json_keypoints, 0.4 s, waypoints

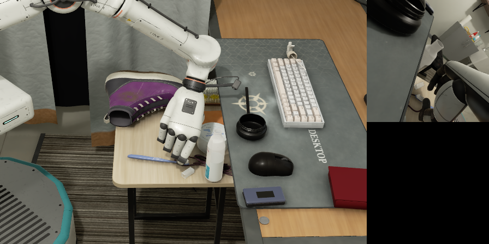R 510 417 38, -15 -10 -98, 54 -84 0, 12, tips 24 43 155, 25 90 156, 9 61 106, -14 57 94, -31 55 85. Camera 1270 -477 1097, -51 60 -62, 74 67 4
{"arm": {"points": [528.6, 429.2, 155.5, 501.8, 430.8, 37.5, 518.9, 403.9, 37.5], "thumb": [24.3, 42.7, 154.7], "index": [24.6, 90.1, 156.4], "middle": [8.8, 61.5, 105.6], "ring": [-14.3, 56.8, 93.8], "little": [-30.5, 55.5, 84.8]}}

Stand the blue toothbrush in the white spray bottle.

{"arm": {"points": [527.4, 435.1, 147.7, 501.2, 437.6, 29.5, 518.3, 410.5, 29.5], "thumb": [24.1, 42.6, 154.7], "index": [23.9, 90.6, 156.3], "middle": [8.8, 61.5, 105.7], "ring": [-14.4, 56.6, 94.3], "little": [-30.2, 55.2, 85.3]}}
